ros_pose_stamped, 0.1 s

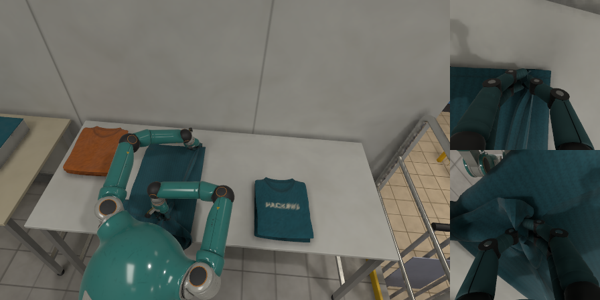R 273 157 35, 0 -2 -100, 0 100 -2, 0, tips 0 -9 146, 12 3 146, -12 5 148. L 738 314 32, 49 11 -87, 49 -85 17, 0, tips 0 5 146, 12 -4 147, -12 -8 146. Base. Camera -170 -452 1332, 57 35 -74, 56 -83 4
right_pose: {position: {x: 0.2729, y: 0.1568, z: 0.0354}, orientation: {x: -0.002, y: 1.000, z: -0.008, w: 0.002}}
right_gripper: {position: 0.0000}
right_thumb: {thumb_x: 0.0000, thumb_y: -0.0086, thumb_z: 0.1461}
right_index: {index_x: 0.0115, index_y: 0.0034, index_z: 0.1460}
right_middle: {middle_x: -0.0115, middle_y: 0.0047, middle_z: 0.1476}
left_pose: {position: {x: 0.7384, y: 0.3145, z: 0.0316}, orientation: {x: 0.928, y: 0.270, z: 0.257, w: 0.017}}
left_gripper: {position: 0.0000}
left_thumb: {thumb_x: 0.0000, thumb_y: 0.0050, thumb_z: 0.1456}
left_index: {index_x: 0.0115, index_y: -0.0043, index_z: 0.1474}
left_middle: {middle_x: -0.0115, middle_y: -0.0076, middle_z: 0.1462}
base: {forward: 0.0000, left: 0.0000, turn_left: 0.000}

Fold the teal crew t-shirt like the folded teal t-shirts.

right_pose: {position: {x: 0.2716, y: 0.1581, z: 0.0355}, orientation: {x: -0.006, y: 1.000, z: -0.008, w: 0.002}}
right_thumb: {thumb_x: 0.0000, thumb_y: 0.0232, thumb_z: 0.1256}
right_index: {index_x: 0.0115, index_y: -0.0185, index_z: 0.1336}
right_middle: {middle_x: -0.0115, middle_y: -0.0219, middle_z: 0.1320}
left_pose: {position: {x: 0.7383, y: 0.3149, z: 0.0313}, orientation: {x: 0.928, y: 0.270, z: 0.257, w: 0.017}}
left_thumb: {thumb_x: 0.0000, thumb_y: -0.0249, thumb_z: 0.1256}
left_index: {index_x: 0.0115, index_y: 0.0217, index_z: 0.1324}
left_middle: {middle_x: -0.0115, middle_y: 0.0153, middle_z: 0.1343}
